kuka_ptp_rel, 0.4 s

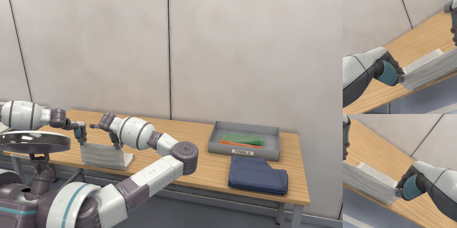R joints 133 37 -81 115 58 -87 76, 761 -20 968, 10 3 -99, 100 2 10, 0, tips 22 46 154, 29 64 155, 6 63 154. L joints -5 129 47 120 70 -53 77, 758 209 965, 11 -5 -99, -99 -2 -11, 0, tips 22 -47 154, 31 -63 155, 6 -61 154. Torso joints 253. Base. Camera -588 -736 1799, 88 26 -40, 27 -96 -2

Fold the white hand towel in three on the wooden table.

R: PTP_REL {A1 -0.21, A2 -1.22, A3 -0.91, A4 -4.97, A5 3.60, A6 1.37, A7 -3.04}
R: GRIP(0.5)
L: PTP_REL {A1 -2.20, A2 2.27, A3 0.09, A4 -4.97, A5 6.43, A6 1.27, A7 -5.08}
